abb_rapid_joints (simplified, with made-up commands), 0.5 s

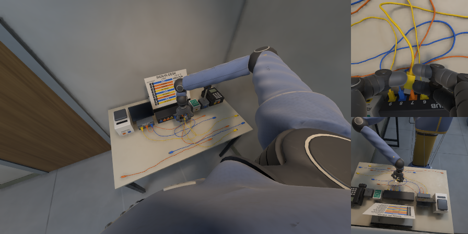R joints 82 47 -112 106 -72 -18 76, 655 -341 119, 0 -16 -99, 28 95 -15, 7, tips 0 -15 158, 15 13 160, -15 16 161. Torso joints 929. Base. Camera 126 -37 938, 56 -23 -79, -38 -92 0
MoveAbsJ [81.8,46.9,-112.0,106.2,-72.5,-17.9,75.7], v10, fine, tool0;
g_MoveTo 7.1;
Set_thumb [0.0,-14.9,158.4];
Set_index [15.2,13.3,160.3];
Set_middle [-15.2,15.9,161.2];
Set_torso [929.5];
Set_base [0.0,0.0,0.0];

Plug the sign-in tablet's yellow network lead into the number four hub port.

MoveAbsJ [78.7,39.8,-113.9,99.8,-65.1,-20.4,56.0], v200, fine, tool0;
g_MoveTo 0.0;
Set_thumb [0.0,2.0,147.4];
Set_index [15.2,-0.5,152.1];
Set_middle [-15.2,-1.1,151.3];
